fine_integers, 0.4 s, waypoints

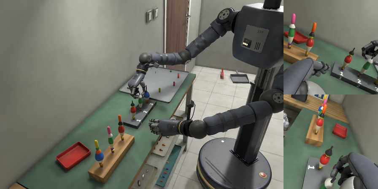R 674 -222 117, -3 23 -97, 96 27 4, 15, tips 18 25 107, 18 66 109, 6 44 68, -10 42 60, -21 40 55. L 665 14 111, -30 -79 -54, -92 38 -4, 96, tips 15 12 123, 21 -106 124, 4 -106 125, -12 -107 122, -28 -104 102. Base. Camera 1077 660 755, -36 -76 -54, -89 46 -5
67388,-22180,11735,-17868,-23741,-2474,1481,1760,2526,10686,1783,6595,10873,621,4418,6772,-1016,4155,6021,-2129,4043,5469,66516,1430,11113,12229,-18644,7154,9600,1510,1202,12308,2108,-10567,12423,401,-10621,12529,-1250,-10689,12154,-2809,-10439,10220,0,0,0

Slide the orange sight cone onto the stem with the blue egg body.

67441,-22399,12763,-17867,-23740,-2474,1737,1761,2506,10709,1689,7016,10777,621,4357,7298,-1013,4151,6320,-2056,3875,5882,66520,1429,11111,12230,-18645,7152,9600,1510,1201,12308,2108,-10566,12423,402,-10619,12530,-1250,-10691,12154,-2809,-10438,10221,1,-20,1
